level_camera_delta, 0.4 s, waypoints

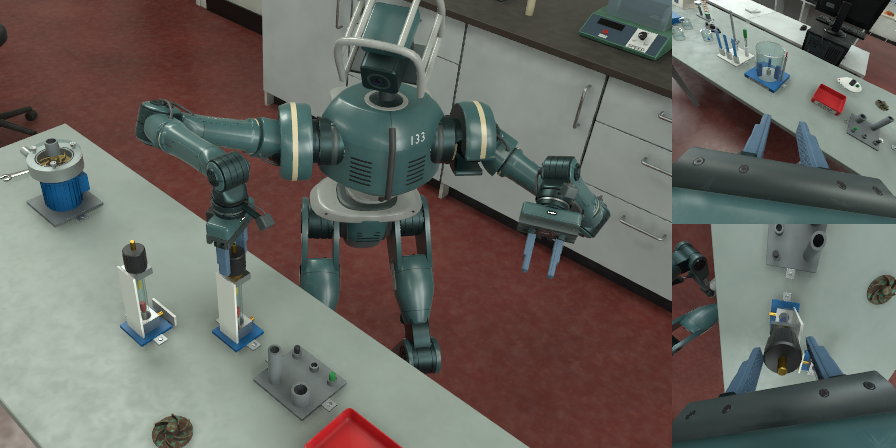R -158 936 1071, 0 100 1, -36 1 -93, 60. L 426 881 1011, -27 53 -81, -95 1 32, 36. Base. Camera 1151, 3 62 79, 100 -5 0

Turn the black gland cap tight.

R500500500500398499500 L500500500 B500500500
